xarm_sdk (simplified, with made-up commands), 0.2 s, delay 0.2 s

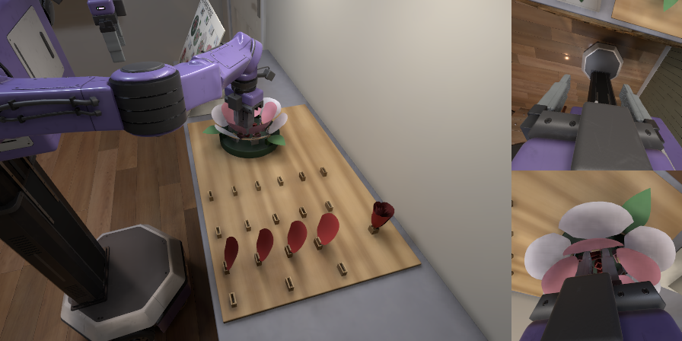R 550 -72 67, -4 -1 -100, -56 83 1, 21. L 270 107 258, 0 0 -100, 0 -100 0, 94. Base. Camera 387 -716 557, 21 68 -71, 95 -30 -1
right.set_servo_cartesian([550.0, -71.7, 67.0, 179.3, -2.3, -145.8])
right.set_gripper_position(193)
left.set_servo_cartesian([270.2, 107.1, 257.6, 180.0, 0.0, 0.0])
left.set_gripper_position(850)
base.move(0.0, 0.0, 0.0)

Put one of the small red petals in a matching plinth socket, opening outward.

right.set_servo_cartesian([544.5, -100.2, 132.9, 180.4, -2.1, -156.3])
right.set_gripper_position(166)
left.set_servo_cartesian([270.2, 107.2, 257.4, 180.0, 0.0, 0.0])
base.move(0.0, 0.1, 0.0)
